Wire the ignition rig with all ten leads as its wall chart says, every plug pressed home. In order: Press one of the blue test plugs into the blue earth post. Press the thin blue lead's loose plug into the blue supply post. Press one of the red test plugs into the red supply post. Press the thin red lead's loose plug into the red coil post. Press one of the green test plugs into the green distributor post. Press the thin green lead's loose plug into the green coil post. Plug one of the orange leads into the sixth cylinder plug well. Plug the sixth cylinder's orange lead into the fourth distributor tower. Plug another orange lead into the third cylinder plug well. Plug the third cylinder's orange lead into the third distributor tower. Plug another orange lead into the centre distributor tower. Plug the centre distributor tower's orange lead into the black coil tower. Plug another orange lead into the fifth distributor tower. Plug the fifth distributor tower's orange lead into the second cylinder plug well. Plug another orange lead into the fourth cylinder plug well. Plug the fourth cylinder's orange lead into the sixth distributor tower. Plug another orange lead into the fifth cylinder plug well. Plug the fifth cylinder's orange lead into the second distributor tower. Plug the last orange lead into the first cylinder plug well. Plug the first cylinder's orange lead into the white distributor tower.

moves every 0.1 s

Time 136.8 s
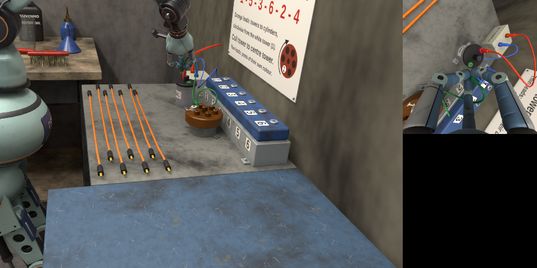C525 R491596589512584553576458550006t500491645i511503645m487503645e421485538

R509512519500489486500
R508510518500491488500
R506508515500493491500t500502499i492498497
R504506511500495494500
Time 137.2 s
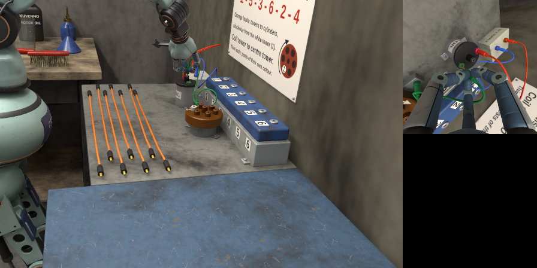C525 R495600596518582555560447559006t500491645i511503645m487503645e424489542

R502504507500497496500
Rt500502499
R500500501i491498496
hold
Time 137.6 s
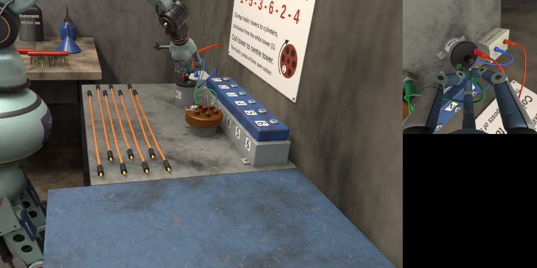C525 R496602599520581555555444562006t500492644i511503645m487503646e424489543

hold
hold
R500502499500499497500t500502499
R499505497500499494500
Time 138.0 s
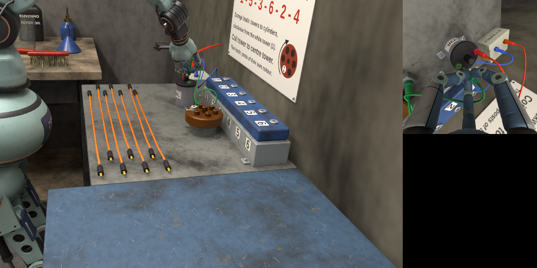C525 R496602599520581555555444562006t500492644i510504645m487503646e424489543

R499506497500500495500
R499505498
R500505499
R502505500
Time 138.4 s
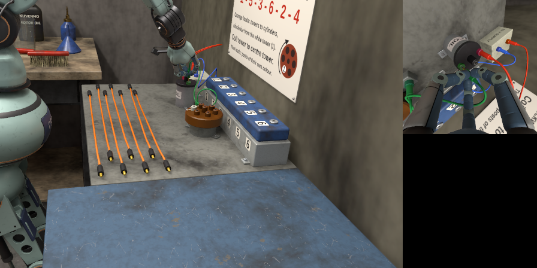C525 R495604598525580555552441562006t500492644i510504645m487503646e425490543

R501503501
R500502501
R499501500
hold
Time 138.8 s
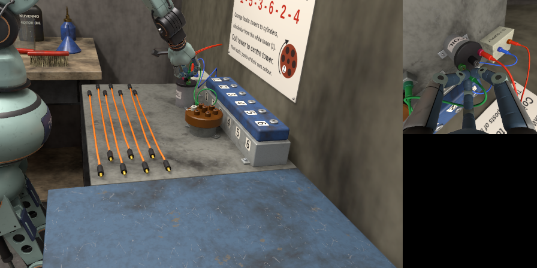C525 R496606598525580555552441562006t500492644i510504645m487503646e425490543

hold
hold
R500505500t500505498i488495494m513497494
R500510500t500506497i487495493m514496493
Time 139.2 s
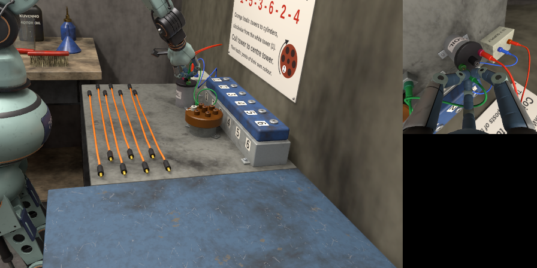C525 R496606598525580555552441562006t500492644i510504645m487503646e426490543

R500508500
Rt500503498i487494493m514495493
R500503501
hold
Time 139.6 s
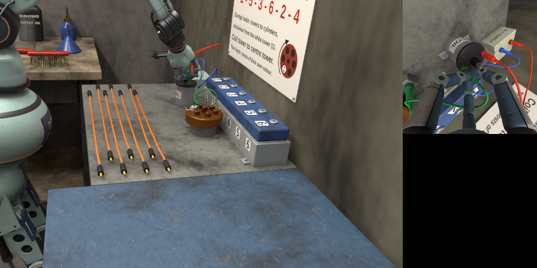C525 R496608598525579555552441562004t500494643i510504645m488504645e426491543

hold
R500502502493500504500t500501499i493497497m507497497
R500500503486500507500t500500501i499500500m501500500
R501496504483500508500t500498500i502501500m498501500
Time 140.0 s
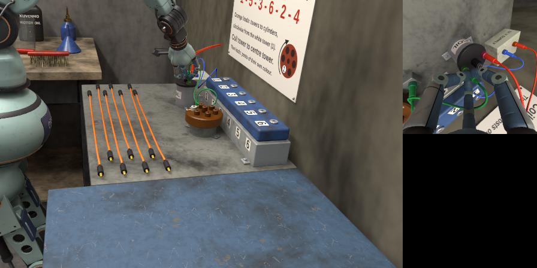C525 R495607598521586548554450567005t500493644i511504646m487504646e425491545

R503492504482500508500t500496500i503502500m497502500
R504489503482500507500t500492501i505504500m496504500
R504488502484500506500t500491502i505504501m496506500
R503492501490500504500t500493502m498506501
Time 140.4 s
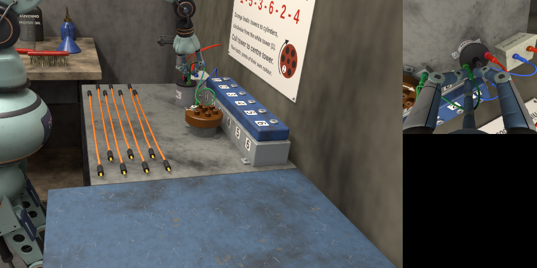C525 R496603599510596525558474577017t500486645i515507646m483507646e425493551

Rt500495502i502502501m499505501
R500500500499500500500t500497501m499504501
Rt500504500i496499500m503500500
R500500500t500505500m504498500
